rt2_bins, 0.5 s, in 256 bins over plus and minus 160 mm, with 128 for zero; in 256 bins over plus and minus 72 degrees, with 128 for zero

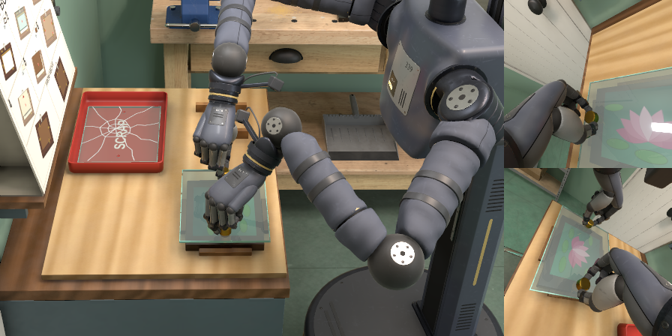R 508 54 68, -1 0 -100, 42 91 0, 8, tips 16 31 124, 16 64 125, 6 44 72, -10 40 64, -21 40 58. L 533 229 68, 0 0 -100, -93 -37 -1, 8, tips 14 -30 124, 16 -63 125, 6 -44 72, -10 -40 64, -21 -39 58. Base. Camera 755 1415 1092, -18 -79 -59, -98 20 3

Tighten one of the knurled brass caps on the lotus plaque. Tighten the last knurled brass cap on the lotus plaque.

0 127 128 127 128 128 54 255 128 130 127 128 125 127 128 128 124 128 128 124 128 129 125 128 129 128 128 129 54 255 128 135 131 127 121 130 128 128 124 128 128 124 128 128 125 128 128 128
